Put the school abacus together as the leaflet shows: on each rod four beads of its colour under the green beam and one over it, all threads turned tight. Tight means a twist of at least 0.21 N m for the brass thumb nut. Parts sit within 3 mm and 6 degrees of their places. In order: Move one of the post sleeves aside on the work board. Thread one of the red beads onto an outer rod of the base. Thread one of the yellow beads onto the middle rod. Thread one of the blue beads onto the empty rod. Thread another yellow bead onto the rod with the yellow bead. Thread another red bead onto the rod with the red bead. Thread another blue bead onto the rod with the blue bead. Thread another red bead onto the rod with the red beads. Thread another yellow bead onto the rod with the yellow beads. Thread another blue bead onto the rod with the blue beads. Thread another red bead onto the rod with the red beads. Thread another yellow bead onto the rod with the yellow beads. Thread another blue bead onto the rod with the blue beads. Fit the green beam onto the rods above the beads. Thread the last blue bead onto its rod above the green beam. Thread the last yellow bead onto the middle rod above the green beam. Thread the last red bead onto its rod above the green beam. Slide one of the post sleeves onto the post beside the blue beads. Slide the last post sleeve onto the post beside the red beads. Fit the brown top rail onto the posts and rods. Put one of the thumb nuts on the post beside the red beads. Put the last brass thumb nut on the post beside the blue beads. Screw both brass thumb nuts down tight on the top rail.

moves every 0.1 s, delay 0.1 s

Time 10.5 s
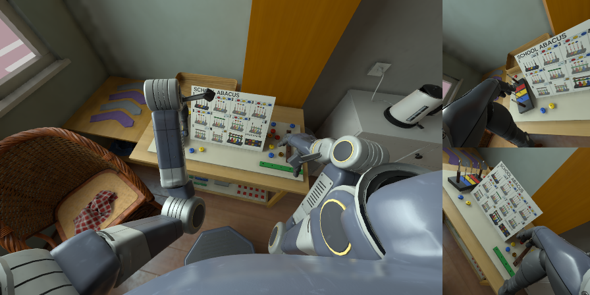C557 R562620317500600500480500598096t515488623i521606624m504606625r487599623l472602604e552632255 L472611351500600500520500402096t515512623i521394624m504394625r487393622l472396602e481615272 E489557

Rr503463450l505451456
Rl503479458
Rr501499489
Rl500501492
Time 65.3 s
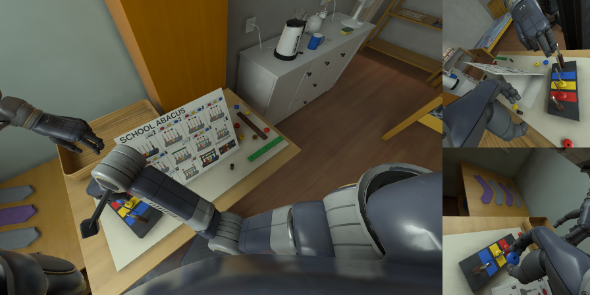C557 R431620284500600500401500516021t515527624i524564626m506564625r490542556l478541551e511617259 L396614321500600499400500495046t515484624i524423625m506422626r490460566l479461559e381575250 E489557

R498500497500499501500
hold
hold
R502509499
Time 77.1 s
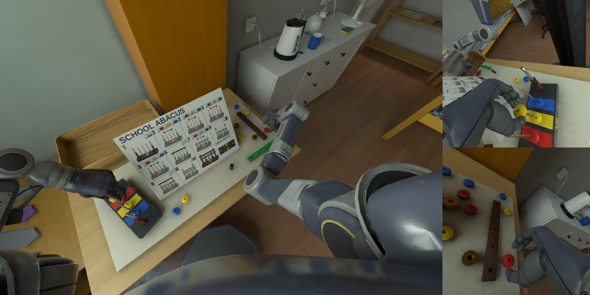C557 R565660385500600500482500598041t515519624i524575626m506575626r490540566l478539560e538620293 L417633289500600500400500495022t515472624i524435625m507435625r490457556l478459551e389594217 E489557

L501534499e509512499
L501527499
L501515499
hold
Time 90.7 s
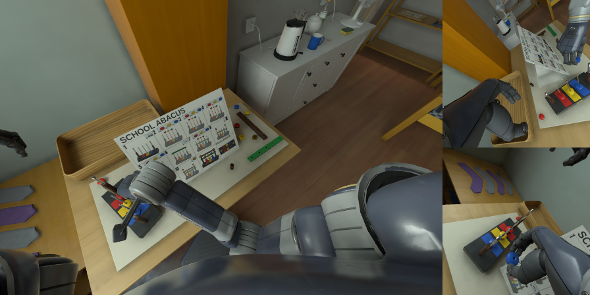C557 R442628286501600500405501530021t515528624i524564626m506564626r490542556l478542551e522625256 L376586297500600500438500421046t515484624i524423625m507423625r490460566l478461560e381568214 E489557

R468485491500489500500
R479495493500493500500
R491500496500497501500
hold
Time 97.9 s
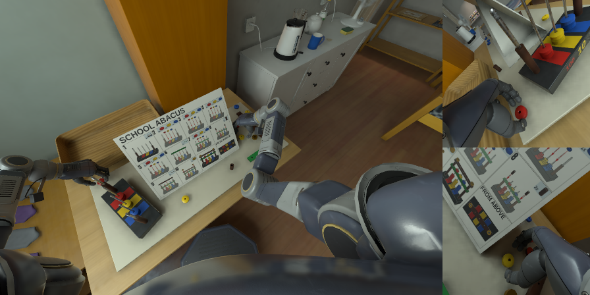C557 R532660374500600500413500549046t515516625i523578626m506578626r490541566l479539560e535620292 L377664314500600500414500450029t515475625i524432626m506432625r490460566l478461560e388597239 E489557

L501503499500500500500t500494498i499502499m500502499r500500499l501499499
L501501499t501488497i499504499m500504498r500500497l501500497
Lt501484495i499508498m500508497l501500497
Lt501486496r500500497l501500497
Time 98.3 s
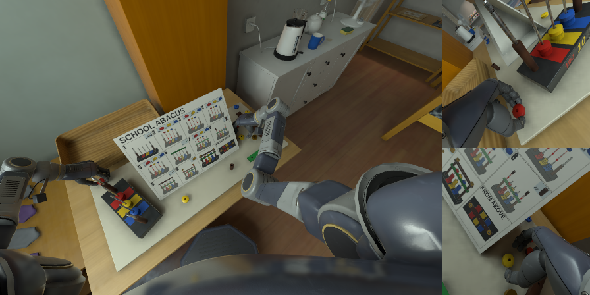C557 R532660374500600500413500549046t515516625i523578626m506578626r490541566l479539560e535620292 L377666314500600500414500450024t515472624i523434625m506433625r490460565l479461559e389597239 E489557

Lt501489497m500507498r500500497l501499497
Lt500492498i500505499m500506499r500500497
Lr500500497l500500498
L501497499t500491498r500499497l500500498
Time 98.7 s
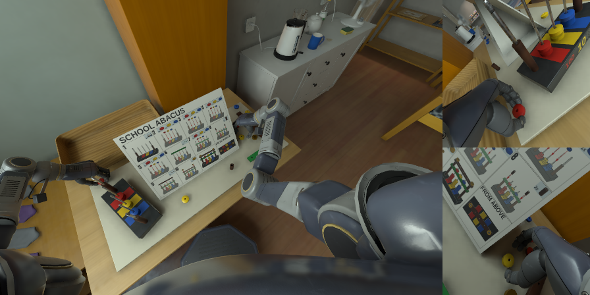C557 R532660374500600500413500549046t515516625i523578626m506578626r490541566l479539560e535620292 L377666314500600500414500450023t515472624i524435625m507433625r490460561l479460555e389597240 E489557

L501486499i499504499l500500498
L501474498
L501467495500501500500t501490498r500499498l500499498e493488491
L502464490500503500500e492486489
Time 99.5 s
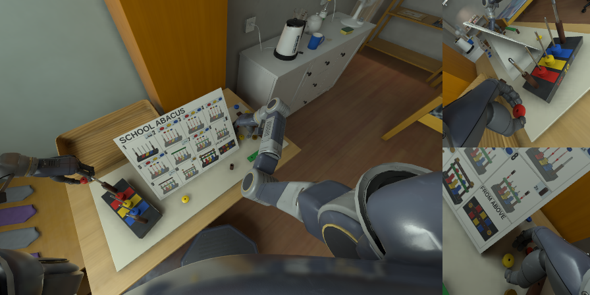C557 R532660373500600500413500549046t515516625i523578626m506578626r490541566l479539560e535620292 L378641306499600501409500458023t515472624i524435625m506434625r490458556l478459551e385590230 E489557

L512456475499511500500t501486496i499506498m500507497e495484486
L519458477499512499500e496485488
L529465482500511499500t501485496i499508498m500508497e498490489
L539474488500508500500
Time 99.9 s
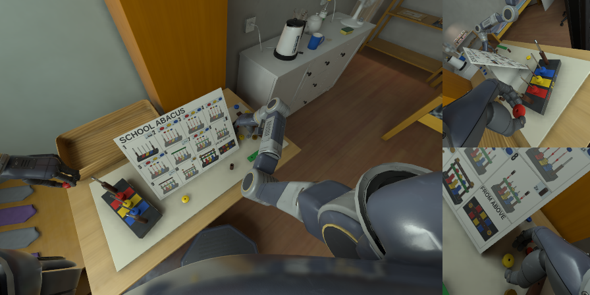C557 R532660374500600500413500549046t515516625i523578626m506578626r490541566l479539560e535620292 L384622296500600500403500474022t516472624i523435625m506434625r490457556l478458551e383583223 E489557

L547487496499507500500
L550498502499506499500e502508504
L541507504500504499500t500487497i500506499m500507498e503509505
L528509502500503499500t500489497i500505499m500506498e503509504
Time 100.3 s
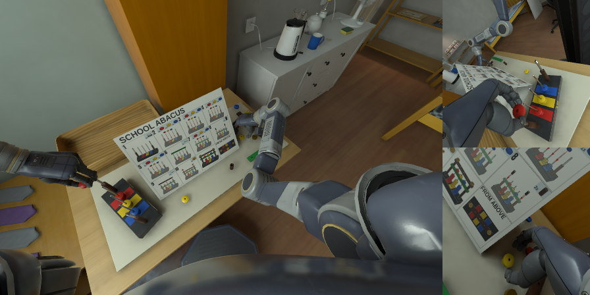C557 R532660374500600500413500549046t515516625i523578626m506578626r490541566l479539560e535620292 L403618295499600500401499485022t515472624i523436625m506434625r490457556l478458550e383584221 E489557

L515506500
hold
hold
hold
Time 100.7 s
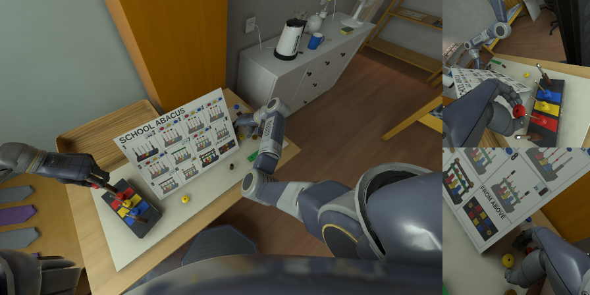C557 R532660374500600500413500549046t515516625i523578626m506578626r490541566l479539560e535620292 L409621295500600500401500487022t515472624i524436625m506434625r490457556l478458550e384587222 E489557

L501508500
L501515499
L501515499
L500512499
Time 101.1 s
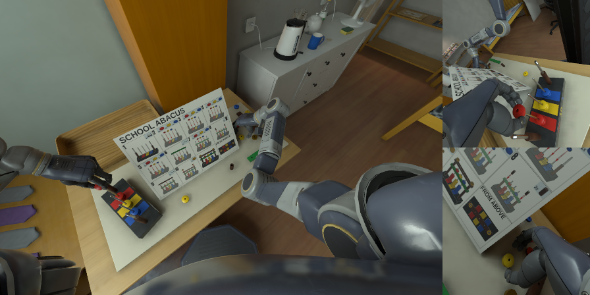C557 R532660374500600500413500549046t515516625i523578626m506578626r490541566l479539560e535620292 L409625295500600500401500486022t515472624i524436625m506434625r490457556l478458550e385589221 E489557

L501517499
L501524499e505508498
L501531499e506510498
L501534499e507513498
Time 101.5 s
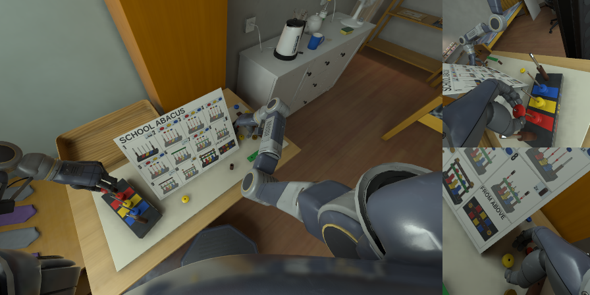C557 R532660374500600500413500549046t515516625i523578626m506578626r490541566l479539560e535620292 L408634295500600500401500486022t515472624i524436625m506434625r490457556l478458550e387592220 E489557

L502532499e507513499
L501526499e506510500
L501514499
L501504499501500501500t501489498
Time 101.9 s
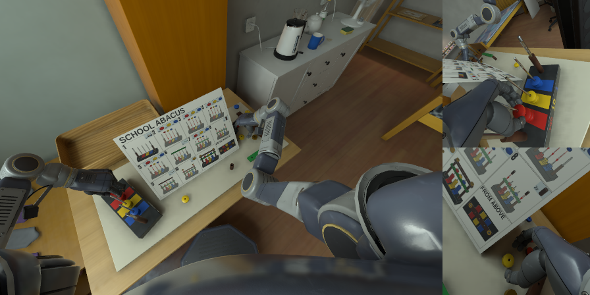C557 R532660374500600500413500549046t515516625i523578626m506578626r490541566l479539560e535620292 L408647295501600500401500486022t515472624i524436625m506434625r490457556l478458550e390597220 E489557

hold
hold
Lt501489497
hold
R500504499t500509500i500491500m500491500 L501498500t501494499i499502499m500503499
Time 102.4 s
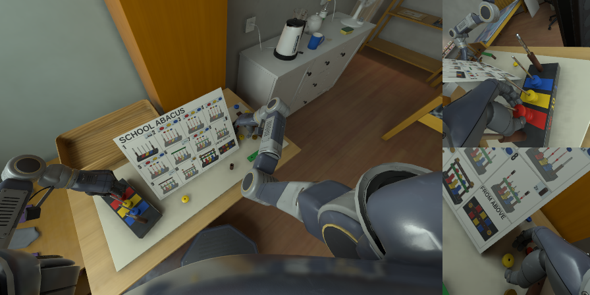C557 R532660374500600500413500549046t515516625i523578626m506578626r490541566l479539560e535620292 L408648295500600501401500486022t515472625i524436625m506434625r490457556l478458550e391598220 E489557

R501511499t500512500i500488500m500487500 Lt500500501i500501500m500501500
R501514499t500512500i500487500m500487500 Lt500502500i500499500m500498500
R501511499t501502499i500498499m500498499 Lt500502500i500497500m500497500
R501506499t501506498i500496499m500497498r500500498l500500499 L501490499t500503499i500496500m500496500
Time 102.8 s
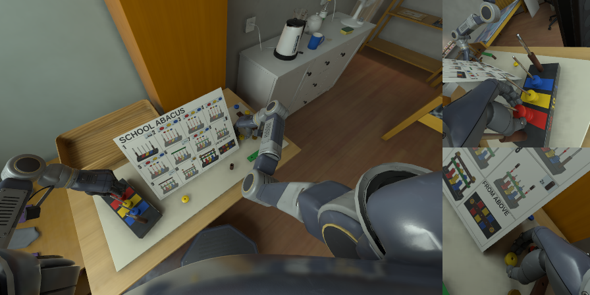C557 R532664374500600500413500549024t515526625i523566626m506566626r490541566l479539560e536621291 L408647295500600501401500486025t515474625i524435626m506433625r490457556l478458550e391597220 E489557

Rt501508498m500497498r500500497l501500497 L501474499t500507500i500491500m500492500r500501502l500501501
Rt500509498i500496499m500495499 L501459500t500509500i500490500m500492500r500504503l501502505
Rt500509498i499496499r500500497l501500497 L501450499r500501505l500501504e487478504
Rt500510498m500495499r500500497l500500497 L495448498r500501503l501502504e486474504
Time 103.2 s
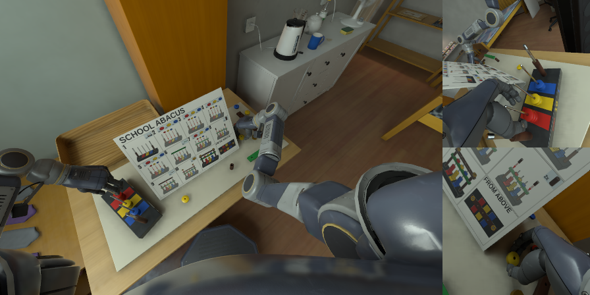C557 R532666374500600500413499549023t515527624i524565625m506566625r490541564l479539558e536621291 L408640295500600501401500486036t515479625i524428626m506427625r490458557l478459551e389594220 E489557

Rt501511497i499495499 L485452496r499499505l500501504e488475504
Rt501513497i499494499m500494498r500500497l500501498 L472464495l501501504e489475502
L458479494r500499503l500499503e489470500
R501493499t501514496i499493498m499492497r499500497l500501498 L451499496r500500502l501500502e492478503
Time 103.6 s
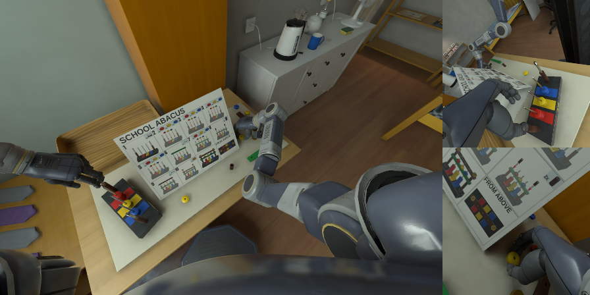C557 R531666374499600500413499549022t515528624i523565625m507566625r491540561l479539555e536621291 L403619294499600501401500487046t515484625i524423625m506423625r490459562l478461557e383583221 E489557

R502481498e495497503 L454519499l500500501e496493509
R507473493t500509498i500495498m500495498r500501498l500501498 L463534503t500499500e499505514
R517475483500498500500 L473544506r500501501e501512517
R524482470500496500500t500510498r500501499l500501499 L482545507e502514517
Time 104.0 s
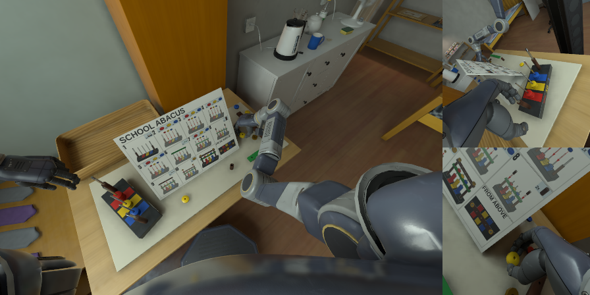C557 R533659372500600500413499549022t515528624i524565625m506565625r490541558l478540552e535620291 L382624294500600501401500486046t515484625i524423625m506423625r490459565l478461560e381579223 E489557

R526487460500494500500t501513497i499495499m500494498r500501499l500501499 L490540506e502512516
R515489454499494500500t501514496i499494499m499493498 L495527504e503509510
R497488452499494500500t501515496r500501499 L499511501
R479487456499494500500i499493498r499501499
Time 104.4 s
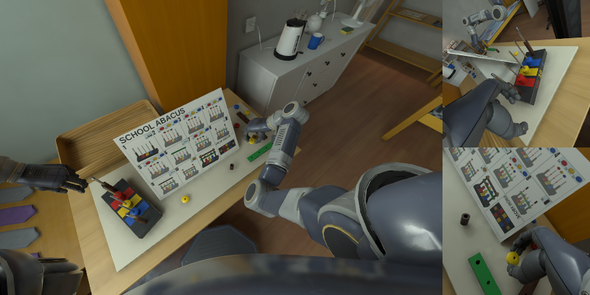C557 R541652356500600501410500543022t515528624i524564625m506566625r490542557l478542551e538625283 L376641297500600500401500486046t515484625i524423625m506423625r490460566l478461560e382584229 E489557

R465486463499494500500 L501499499
R458487469499495500500
R455488474500496500500
R453488477500497501500 L501499500
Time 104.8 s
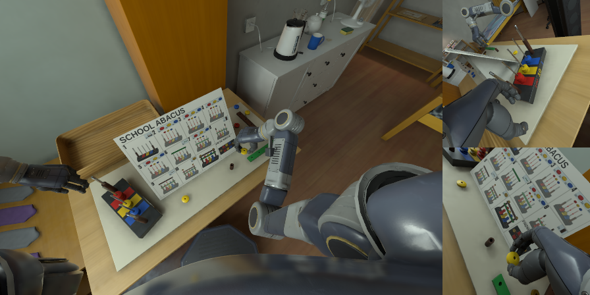C557 R530647342501600500407501536022t514528624i524564625m506566625r490543556l478542551e540630269 L375641297500600501401500486046t515484625i524423625m506423625r490460566l478461560e382584230 E489557

R453488477499497501500
R453488477499497501500
R453488477500497501500e495500493
R453487477500497501500
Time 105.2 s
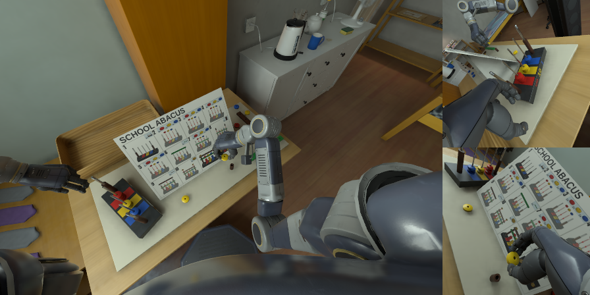C557 R507641330500600500405501530022t514528624i524564625m506566625r490543556l478542551e542631262 L375641297500600501401500486046t515484625i524423625m506423625r490460566l478461560e382584230 E489557

R453487477500497500500
R454487477500497500500
R454487477500497501500
R453487477500497501500
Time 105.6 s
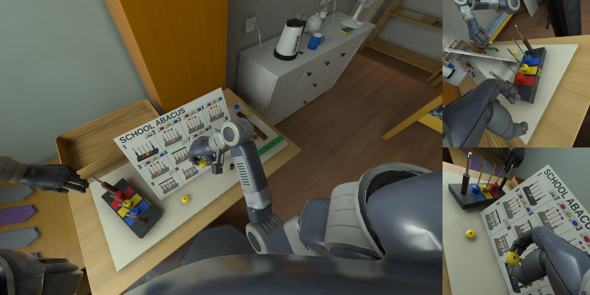C557 R486636320501600500403501526022t514528624i524564625m506566625r490543556l478542551e538630262 L376641297500600501401500486046t515484625i524423625m506423625r490460566l478461560e382584230 E489557

R453488477t503514497i498492498
R454488477500497500500e475491499
R454487477
R453487477500497501500t501512497i499493498m501495498
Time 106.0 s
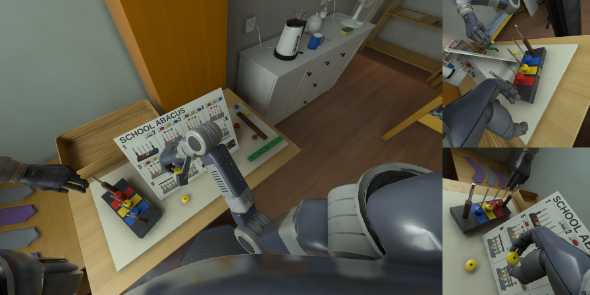C557 R465631310501600500402501522022t515528624i524564625m506565625r490543556l478542551e528627262 L376641297500600501401500486046t515484625i524423625m506423625r490460566l478461560e382584230 E489557

R453487477501497501500t500509497i499494498m501496499
R454487477501497501500t500510497
R454487477500497501500t501511497
R454487477500497500500t502513497i499494498m500494498e470481496
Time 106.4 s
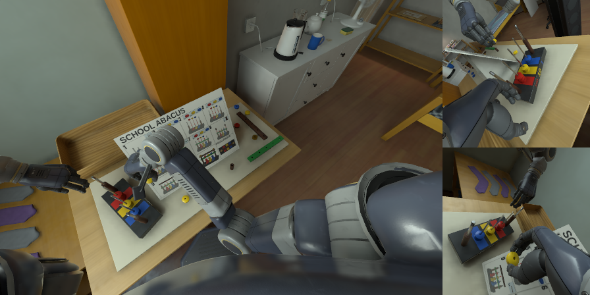C557 R444625301500600500402500518022t515527624i524564625m507566625r490543556l478542551e517621262 L376641297500600501401500486046t515484625i524423625m506423625r490460566l478461560e383584230 E489557

R454487478500497500500t502511497m500495498e470478495
R459491479500497501500t502512497m500494498
R468497484t501514497i499493498
R481501490500499501500t501515496
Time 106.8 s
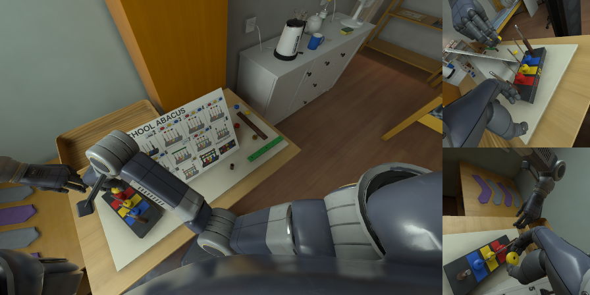C557 R425621292501600500401501514022t515527624i524564625m507565625r490543556l478542551e505613261 L376641297500600501401500486046t515484625i524423625m506423625r490460566l478461560e383584230 E489557

R493501495
Rt501512497
Rt501509498i499495499m500496499
hold
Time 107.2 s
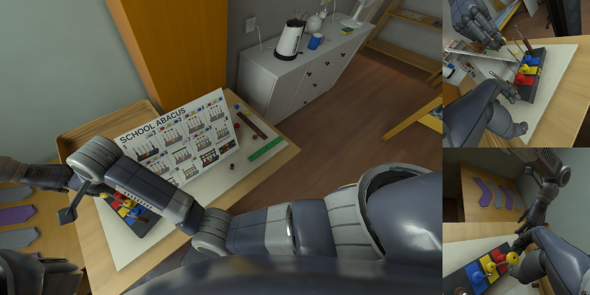C557 R418621289500600500401500512022t515528624i524564625m507566625r490543556l478542551e503611260 L376641297500600501401500486046t515484625i524423625m506423625r490460566l478461560e383584230 E489557

R502504499
R502511500
R502514500
R502513500
